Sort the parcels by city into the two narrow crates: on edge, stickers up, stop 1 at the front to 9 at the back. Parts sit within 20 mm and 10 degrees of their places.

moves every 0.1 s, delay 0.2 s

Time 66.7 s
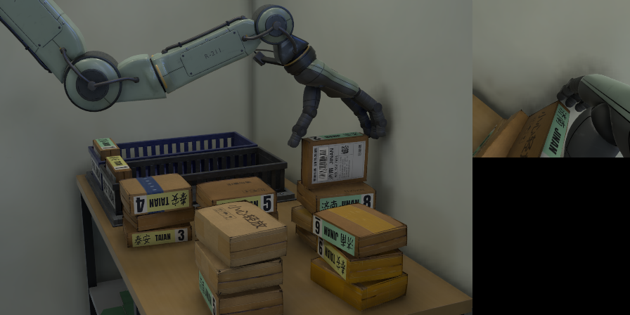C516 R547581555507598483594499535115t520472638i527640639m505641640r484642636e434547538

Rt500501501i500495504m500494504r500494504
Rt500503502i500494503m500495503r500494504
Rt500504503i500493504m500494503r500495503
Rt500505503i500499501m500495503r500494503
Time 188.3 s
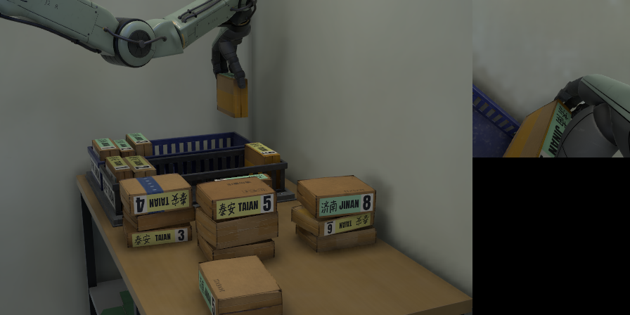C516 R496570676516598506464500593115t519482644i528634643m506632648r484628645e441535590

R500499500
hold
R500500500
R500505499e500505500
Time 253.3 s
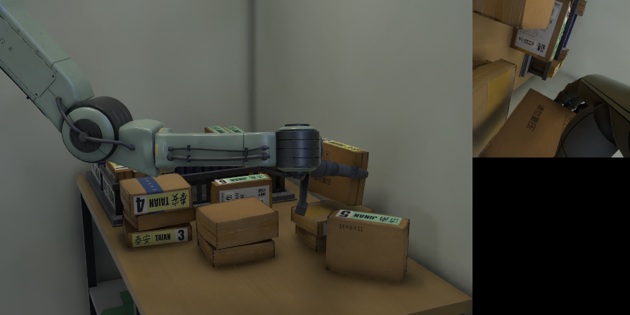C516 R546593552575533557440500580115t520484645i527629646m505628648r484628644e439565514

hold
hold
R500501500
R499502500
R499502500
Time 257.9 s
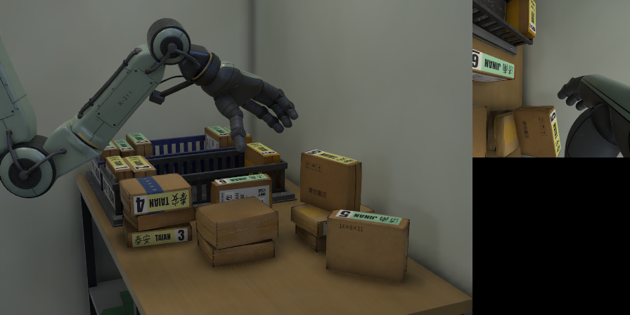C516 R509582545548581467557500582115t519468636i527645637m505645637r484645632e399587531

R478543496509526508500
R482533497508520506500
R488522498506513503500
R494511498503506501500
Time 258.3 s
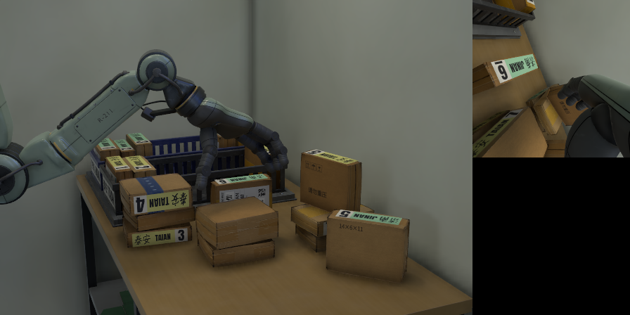C516 R497601543522591464585500553115t519468636i527645637m505645637r484645632e387589531

R498504499501502501500
R500500500
hold
hold
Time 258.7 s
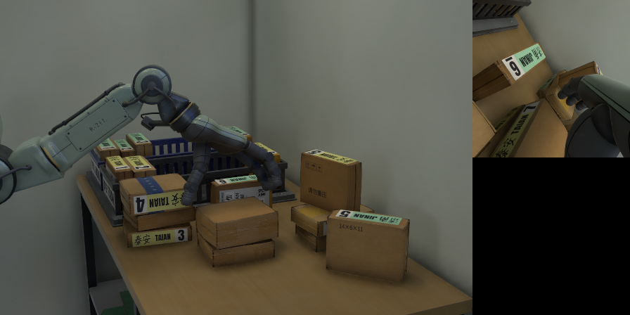C516 R495605542517593467589500545115t519468636i527645637m505645637r484645632e385589531

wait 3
R500499500
hold
hold
R501504499
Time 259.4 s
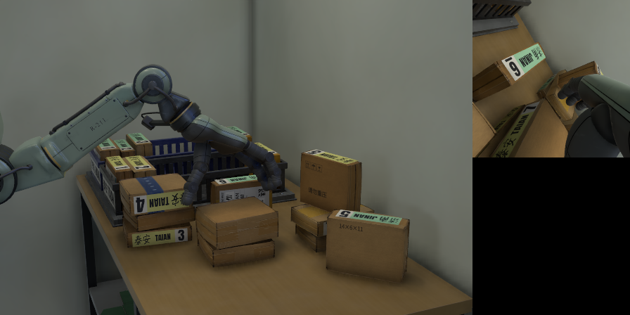C516 R495605542517593466589500545115t519468636i527645637m505645637r484645632e385589531

R502508497
R503514495500501500500
R503518494
R502516495500501499500
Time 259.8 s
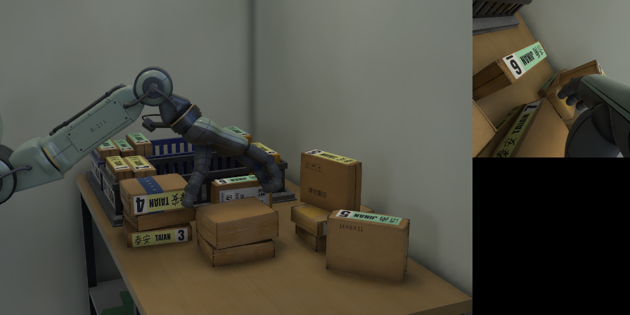C516 R496608541516593466589500545115t519468636i527645637m505645637r484645632e384589531

R501510497
R501505498
hold
hold
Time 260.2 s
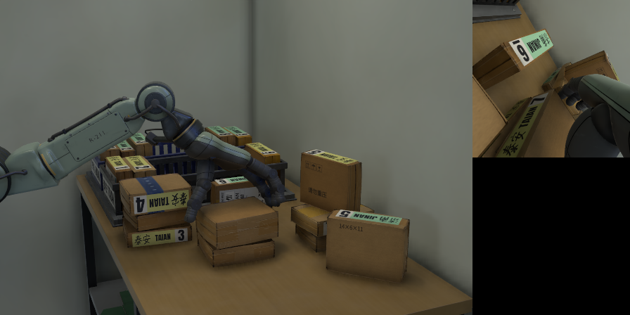C516 R496613540517593466590500544115t519468636i527645637m505645637r484645632e382590530

Rt500502501i500496502m500499501r500499501
Rt500505503i500493505m500495504r500496504
Rr500496504
Ri500495504m500495504r500495504
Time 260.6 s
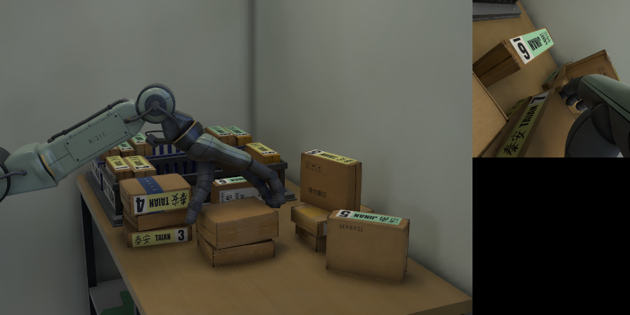C516 R497614539517593466590500544115t519470637i527641639m505643638r484644634e382590530

Ri500499501m500495504r500494504
Rm500495504r500494504
Rt500502501m500495504r500495504
Rt500504502m500494503r500495503
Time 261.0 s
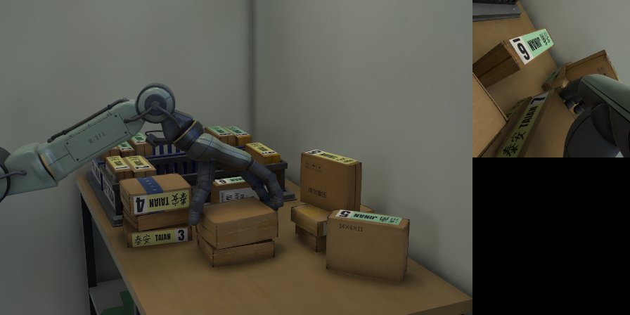C516 R497613539517593466590499544115t519473640i527639641m505636644r484637639e382590530

Rt501504503m500494503r500494503
Rt501504503m500497502r500494503
Rm499500500r500495503
Rt500501500i500497502m500498500r500499500
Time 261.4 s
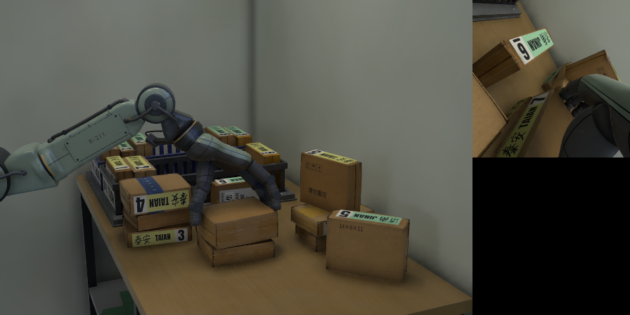C516 R497613539517593466590499544115t520477642i527639641m505632647r484631643e382590530

Rt500507502i500493503m500496501r500497501
Rt500513503i500491503m500494501r500496501
Rt500514504i500491503m500494501r500497501
Rt500514504i500492503m500493502r500497501
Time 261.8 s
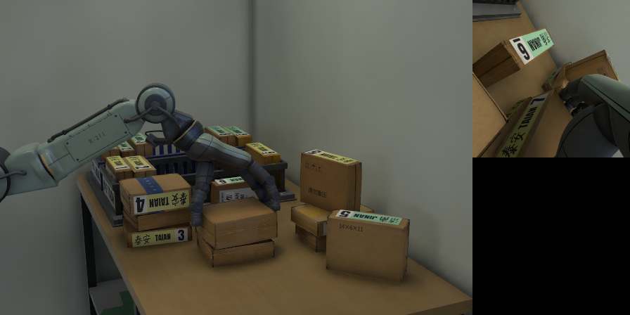C516 R497613539517593466590499544115t520480643i527634643m505630647r484630644e382590530

hold
R500500500r500496501
Rm500493501
R500500500
R500494500500501500500
R501487499501502500500
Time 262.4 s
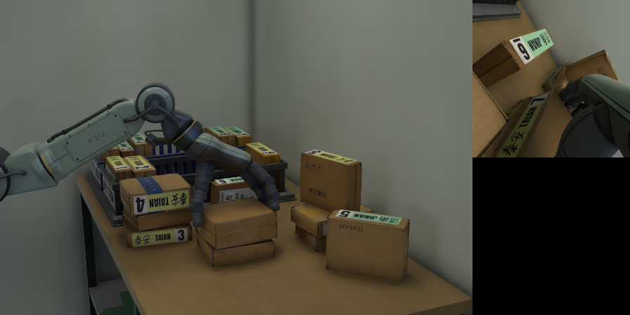C516 R496613539517593466590500544115t520483644i527634643m505630648r484630644e382590530

R504478496504505501500t497511502m501492501
R507474491507510503500
R512481484512517504500
R515491478516522504500t496510502
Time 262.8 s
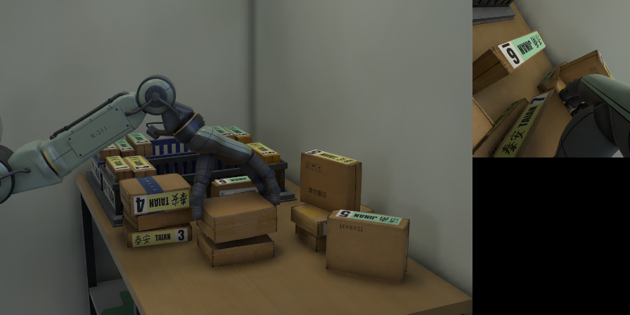C516 R497607538513594469592499538115t521483645i527634643m505630648r484630644e389589531

R516496475517525503500
R515498475518526501500
R514499475518526499500
R513499475518526497500
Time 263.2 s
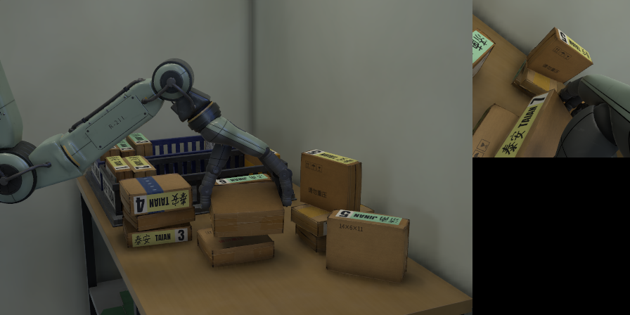C516 R504603530501600491600500505115t520483645i527634643m505630648r484630644e399587528

R512499475517526495500t496510501r501496501
R512499476517526493500
R512500476516526491500
R511500477515526489500
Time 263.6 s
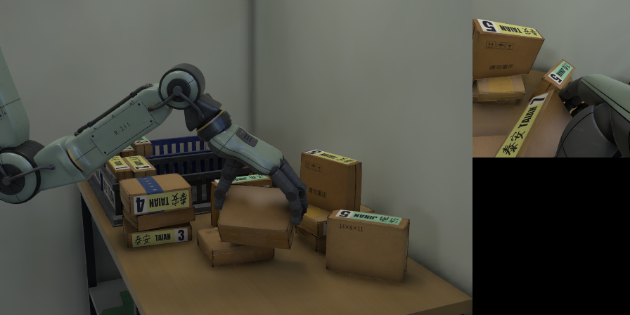C516 R511603519509597521592500460115t519484644i527635643m505631648r484630643e400587525

R510501478514526488500
R510501478513526487500
R510501479512526485500
R510501479510525484500t498508501
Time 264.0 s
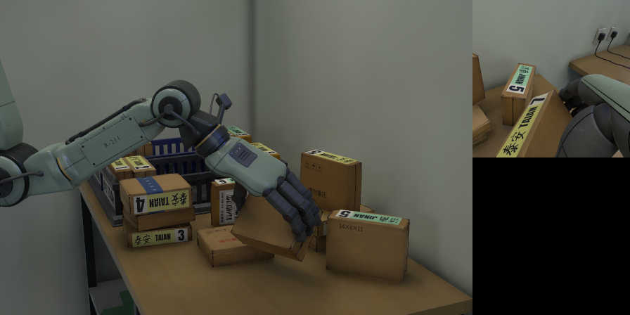C516 R517603510533588534572500431115t519484644i527635643m505631648r484631643e395588525

R509501481508524484500
R509501484506523485500
R509502487505521486500
R508502488503519487500
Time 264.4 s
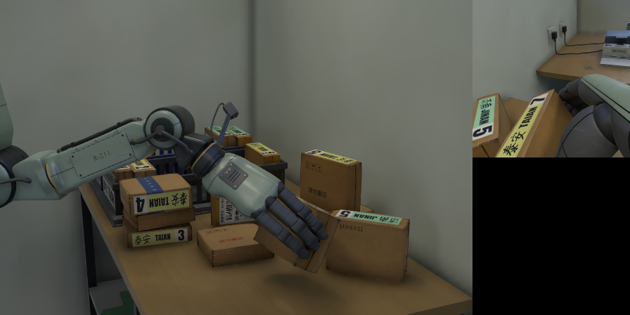C516 R523604500566570526537500407115t519484644i527634643m505631648r484631643e389589526

R508501489502517487500
R508501489501517487500
R507503490500517488500
R507503490500516488500
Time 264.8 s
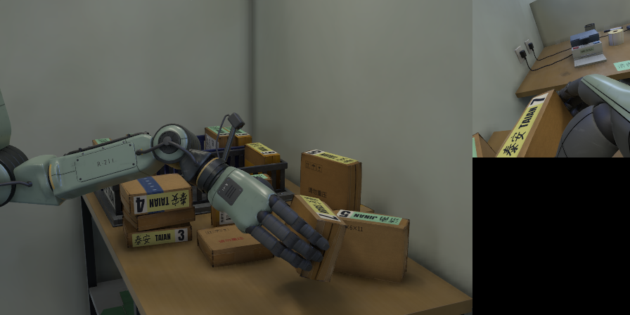C516 R527604494582556511514500401115t519484644i527634643m505631648r484631643e390589527

R508509490500515489500
R507519492500513491500t499508502m500491502r500494502
R504523495499509493500
R502519498
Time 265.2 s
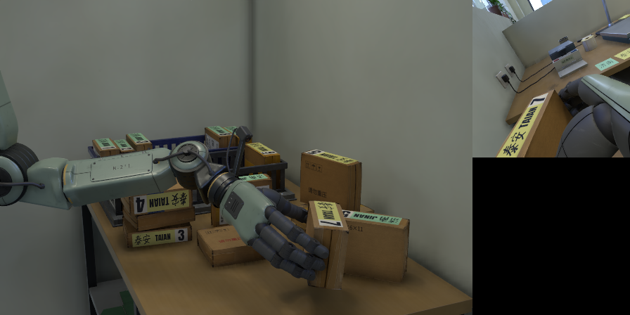C516 R532609488591540488487499401115t518483644i527634643m505631648r484630643e396588528

R500512499
hold
hold
hold
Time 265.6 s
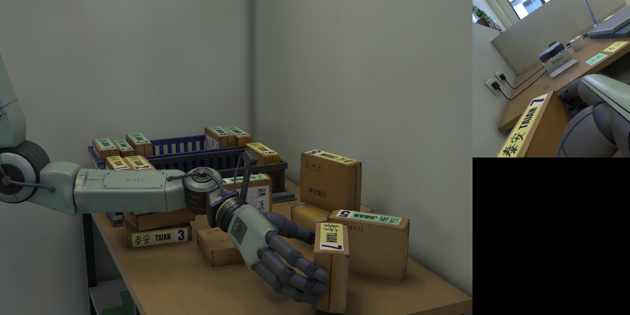C516 R532614488592537485484499401115t518483644i527634643m505630648r484630644e398587529

Rt500509502
R499500500
R498502501
R498505501500501499500
R497508501
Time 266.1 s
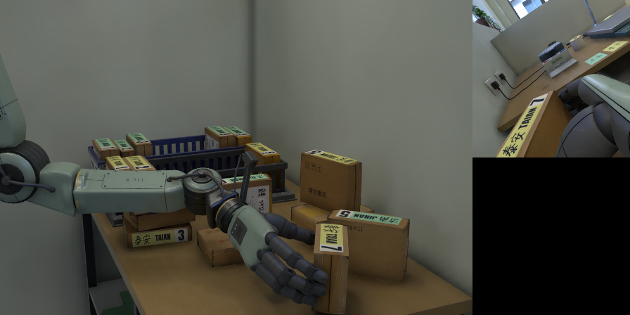C516 R532615488591538485484499401115t519483644i527634643m505630648r484630644e398587529

R497509501500500499500
R498507501500500499500
R499503500t500504501i500497501m500496501r500497501
Rt499500500i500500501m499500500r499500500
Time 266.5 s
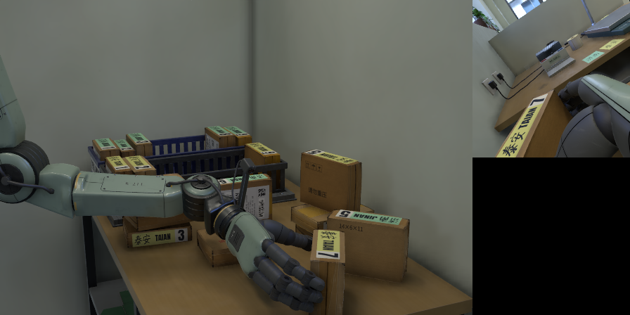C516 R531618488592536484483499401115t519483644i527634643m505630648r484630644e397587529

R499500500t500499500i500501500m500501500r500501500
R499499500t500499499i500500499m500501499r500501499
Rt500500499i500499499r500501499
R500498500t500500499i500500499m500501499r500501499
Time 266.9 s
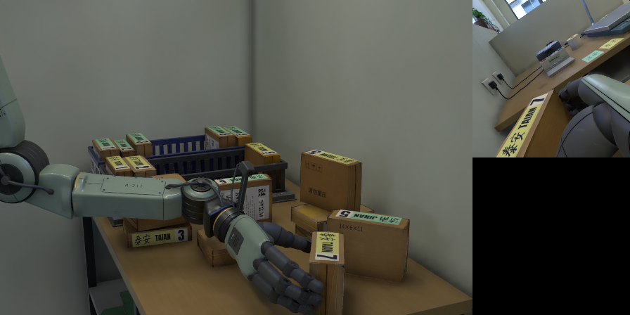C516 R531618488592536484483499401115t519480644i527637643m505632648r484631643e397587529

Rt501496497i500505496m500505496r500505497
Rt505490494i500510492m500507493r500507494
Rt502487492i500511492m500510492r500512491
Rt497492496i500507495m500509493r500508494
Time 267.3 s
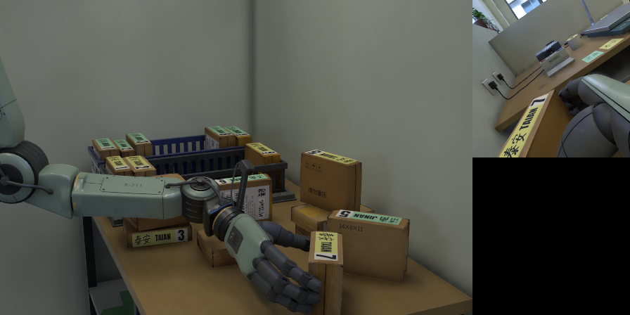C516 R531618488592536484483499401115t519478641i527639640m505635645r483635641e397587529

Rt497496498i500501500r500506496
R500496500
R500489500i500497503
R500478500
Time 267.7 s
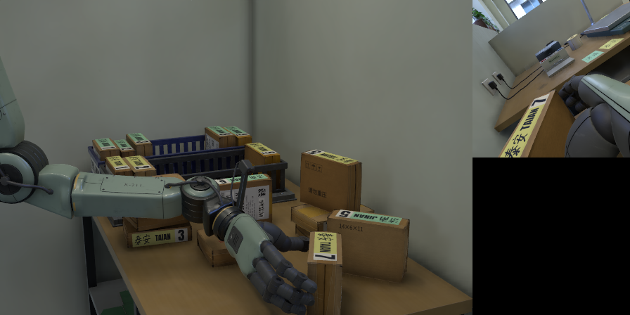C516 R531617488592536484483499401115t519468636i527647634m505645637r483645633e397587529

R500466500
R499459500
R498459501500498501500
R497468505500494504500m500499501
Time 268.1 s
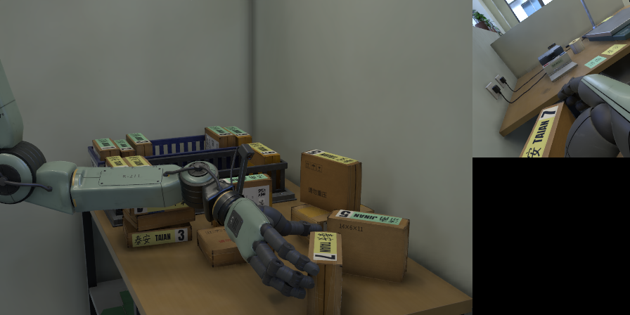C516 R531603488592536484483500401115t519468636i527644636m505645636r483646633e396588529

R494481509501488508500
R491490512501484511500t500502501i500498501m500498502r500498502
R490495514500482512500t500503502m500499500
R490497515499481512500t500501501i500499501m500499501r500499501
